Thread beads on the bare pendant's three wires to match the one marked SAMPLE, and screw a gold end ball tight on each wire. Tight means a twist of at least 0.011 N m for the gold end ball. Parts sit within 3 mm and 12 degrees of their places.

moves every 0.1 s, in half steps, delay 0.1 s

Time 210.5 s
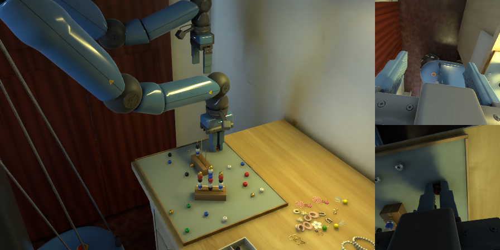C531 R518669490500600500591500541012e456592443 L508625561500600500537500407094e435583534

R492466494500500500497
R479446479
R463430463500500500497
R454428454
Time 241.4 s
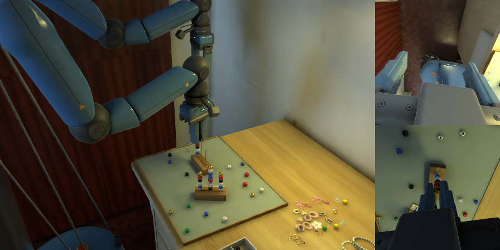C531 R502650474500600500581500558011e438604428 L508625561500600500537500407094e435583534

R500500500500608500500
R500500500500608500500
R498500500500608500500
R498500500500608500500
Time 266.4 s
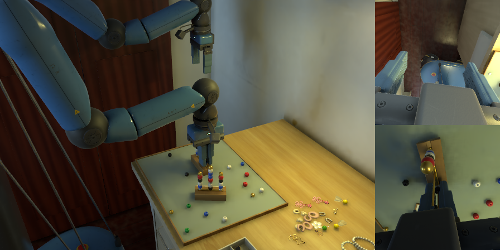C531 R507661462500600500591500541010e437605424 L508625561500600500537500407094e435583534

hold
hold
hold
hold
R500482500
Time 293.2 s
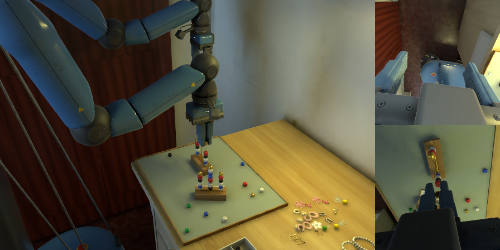C531 R507645463500600500591500541011e439604425 L508625561500600500537500407094e435583534

R498522500
R500512500
R500508498
R500508498500502498500
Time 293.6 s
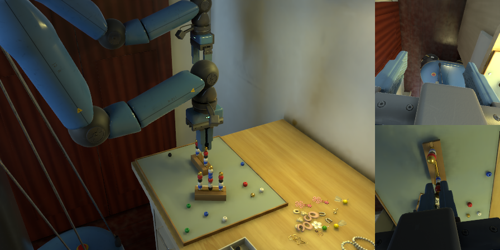C531 R507649463500600500591500541011e438604425 L508625561500600500537500407094e435583534

R500504500500516498500
R500500500500532500500
R502500500500538500500
R502500500500538500500
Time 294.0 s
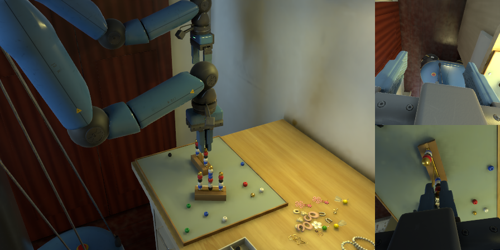C531 R507650463500600500597500526011e438604424 L508625561500600500537500407094e435583534

R502500500500538500500
R502500500500538500500
R502500500500536500500
R502500500500536500500
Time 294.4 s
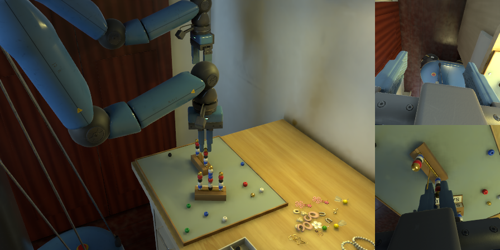C531 R507650463501600500600499493011e438604425 L508625561500600500537500407094e435583534

R502500500500538500500
R502500500502538500500
R502500500502538500500
R502500498500534500500
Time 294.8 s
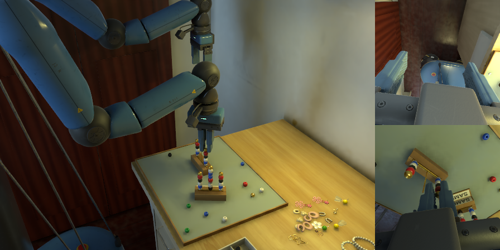C531 R508650463501600500593500464011e439604425 L508625561500600500537500407094e435583534

R500500500500520500500
R500500500
hold
hold
R500500500500500500506
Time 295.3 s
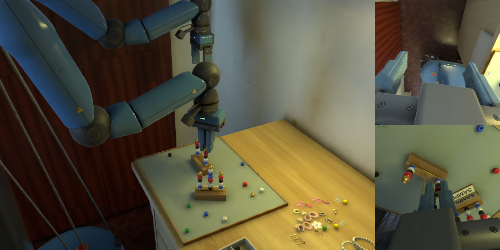C531 R508650463501600500590500456011e439604425 L508625561500600500537500407094e435583534

hold
hold
hold
R498498496500492500500
R494496490500478500500
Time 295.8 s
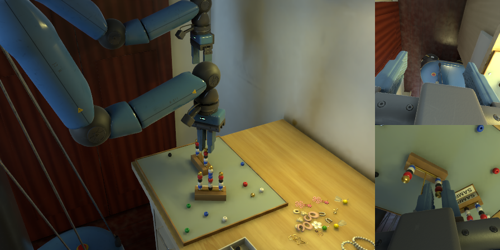C531 R508650463500600500590500456017e439604425 L508625561500600500537500407094e435583534

R494496490500456500500
R496498496500430500500
R498500500500416500500
R500500500500412500500
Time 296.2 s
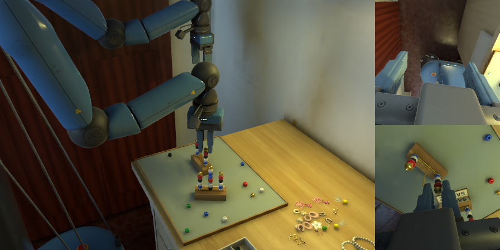C531 R507649462500600500600500497017e438604424 L508625561500600500537500407094e435583534

R500500500500412500500
R500498500500414500500
R500498500500412500500
R500500500500412498500
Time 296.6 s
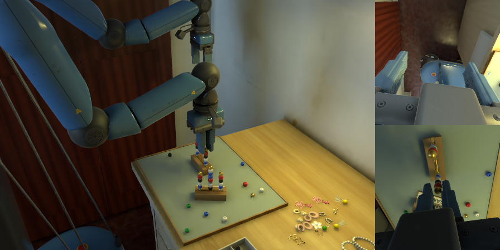C531 R507650462500600500585500553017e438604424 L508625561500600500537500407094e435583534

R500500500500412498500
R500498500500412500500
R500498500500434500500
R500500500500470500500
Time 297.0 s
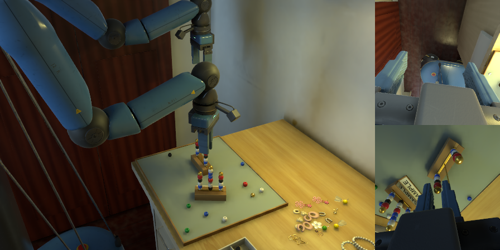C531 R507649462500600500526500596017e438604424 L508625561500600500537500407094e435583534

hold
hold
R498500500500500500492
hold
hold
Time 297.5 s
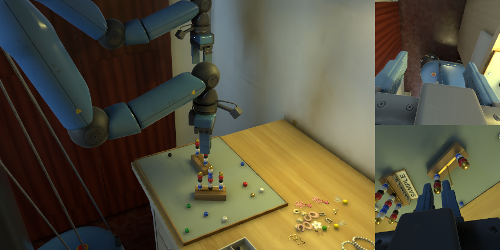C531 R507650462500600500519500598017e438604424 L508625561500600500537500407094e435583534

hold
hold
hold
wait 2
R500498498500542500500
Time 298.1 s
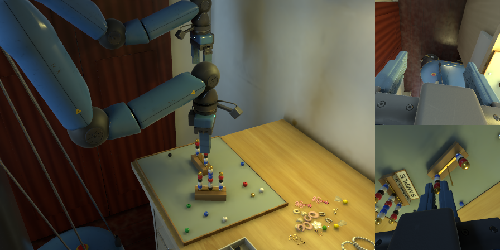C531 R507650462500600500519500598011e438604424 L508625561500600500537500407094e435583534

R500498498500586500500
R500500500500600500500
R500500500500600500500
R500498500500600500500
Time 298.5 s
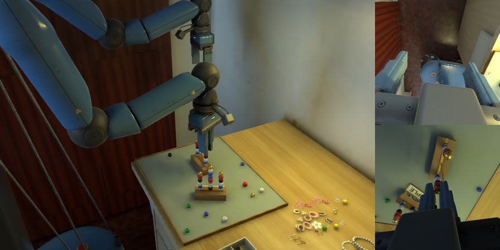C531 R507650462500600500572500569011e438604424 L508625561500600500537500407094e435583534

R500498500500600500500
R500500500500600500500
R500500500500600500500
R498498500500600500500
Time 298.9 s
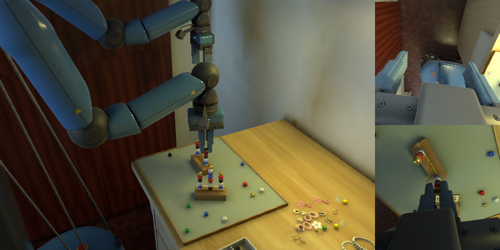C531 R507650462501600500599500490011e438604424 L508625561500600500537500407094e435583534

R498498500500600502500
R500500500500600502500
R500500500500600500500
R500500500500600500500
